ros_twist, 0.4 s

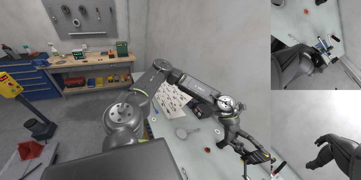R 493 -288 439, 62 17 -77, 74 20 64, 65, tips 13 0 105, 20 78 105, 5 78 105, -8 34 55, -18 33 50. L 524 81 359, 15 -99 0, 2 0 100, 39, tips 12 -14 104, 20 -65 105, 5 -66 105, -9 -36 47, -18 -35 42. Base. Head 77 40. Camera 73 82 750, 17 74 -65, 97 -23 0

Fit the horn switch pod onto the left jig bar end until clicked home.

right_twist: {linear: {x: 0.000, y: 0.000, z: 0.000}, angular: {x: 0.00, y: 0.00, z: 0.00}}
right_gripper: {position: 0.065}
right_thumb: {thumb_x: 0.000, thumb_y: 0.000, thumb_z: 0.000}
right_index: {index_x: 0.000, index_y: 0.000, index_z: 0.000}
right_middle: {middle_x: 0.000, middle_y: 0.000, middle_z: 0.000}
right_ring: {ring_x: 0.000, ring_y: 0.000, ring_z: 0.000}
right_little: {little_x: 0.000, little_y: 0.000, little_z: 0.000}
left_twist: {linear: {x: 0.049, y: -0.002, z: -0.172}, angular: {x: 0.00, y: 0.00, z: 0.00}}
left_gripper: {position: 0.024}
left_thumb: {thumb_x: 0.000, thumb_y: 0.000, thumb_z: 0.000}
left_index: {index_x: 0.000, index_y: 0.000, index_z: 0.000}
left_middle: {middle_x: 0.000, middle_y: 0.000, middle_z: 0.000}
left_ring: {ring_x: 0.000, ring_y: 0.000, ring_z: 0.000}
left_little: {little_x: 0.000, little_y: 0.000, little_z: 0.000}
cmd_vel: {linear: {x: 0.000, y: 0.000}, angular: {z: 0.000}}
head: {pan: 0.00, tilt: 0.00}
